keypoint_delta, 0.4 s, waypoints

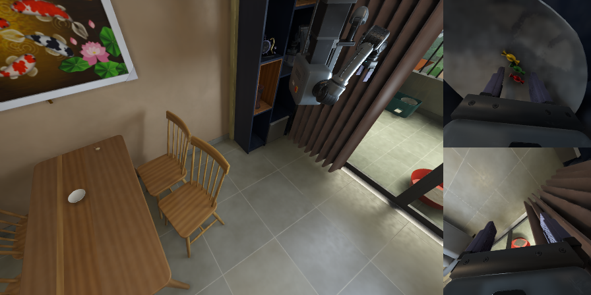R 1012 646 1308, 0 100 0, 4 0 100, 94. L 752 858 2147, 0 100 0, -89 0 45, 52. Base. Camera 1950, -1 73 69, 100 2 0

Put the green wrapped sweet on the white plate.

R500500500 L501530501502500500493501503 B500500500
